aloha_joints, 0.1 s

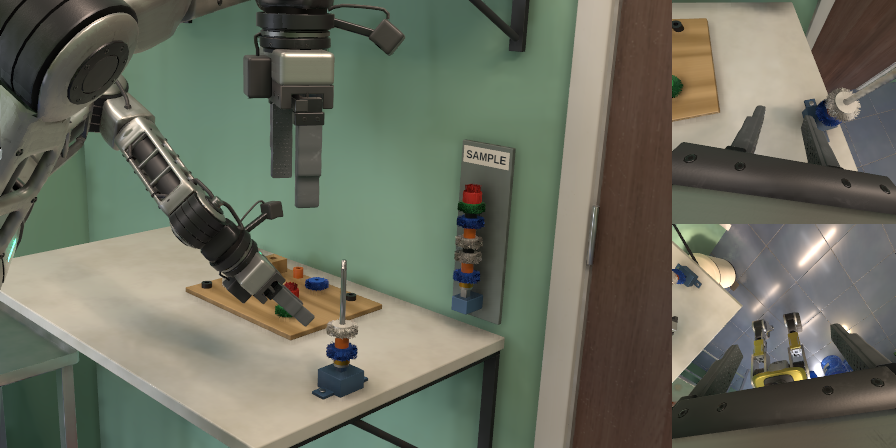R joints 152 25 -120 85 -37 99 -131, 382 -128 1226, 0 0 -100, 0 -100 0, 110. L joints -52 123 34 131 38 -55 -81, 473 263 937, 71 7 -70, 9 -100 0, 46. Torso joints 377. Base. Camera 225 -895 1402, 24 93 -27, 97 -25 3
[-0.899, 2.154, 0.598, 2.278, 0.668, -0.963, -1.416, 0.42, 2.660, 0.434, -2.101, 1.476, -0.637, 1.735, -2.293, 1.00, 0.377, 0.000, 0.000, 0.000]

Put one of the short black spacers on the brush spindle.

[-0.891, 2.112, 0.550, 2.136, 0.700, -0.877, -1.486, 0.41, 2.660, 0.433, -2.101, 1.474, -0.637, 1.736, -2.294, 1.00, 0.377, 0.000, 0.000, 0.000]
